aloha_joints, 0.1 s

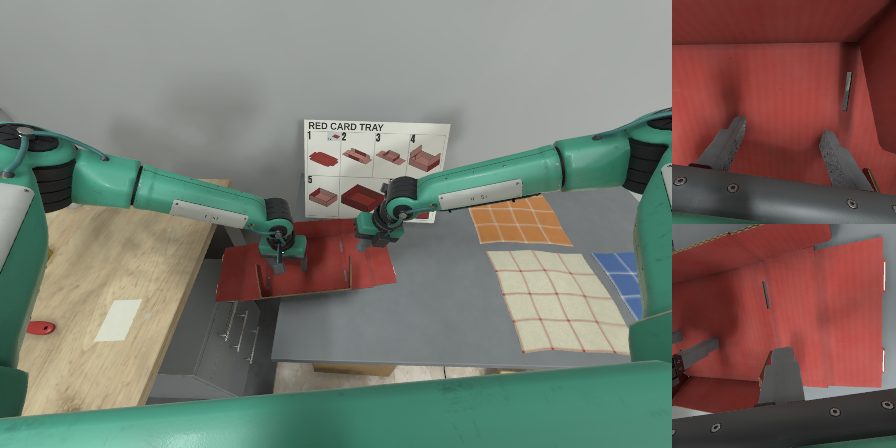R joints 94 38 -121 110 -97 41 -109, 528 -106 941, 9 35 -93, 5 -94 -34, 0. L joints 91 23 -126 101 -97 55 -109, 525 96 875, 1 0 -100, 16 99 0, 76. Torso joints 741. Base. Head -4 50. Camera 130 -8 1527, 63 -5 -77, -8 -100 0
[1.593, 0.399, -2.198, 1.757, -1.688, 0.956, -1.910, 0.69, 1.640, 0.664, -2.115, 1.928, -1.688, 0.717, -1.904, 0.00, 0.741, 0.000, 0.000, 0.000, -0.076, 0.878]

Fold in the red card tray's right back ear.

[1.580, 0.395, -2.204, 1.749, -1.692, 0.949, -1.915, 0.69, 1.681, 0.608, -2.126, 1.846, -1.635, 0.789, -1.902, 0.00, 0.741, 0.000, 0.000, 0.000, -0.076, 0.878]
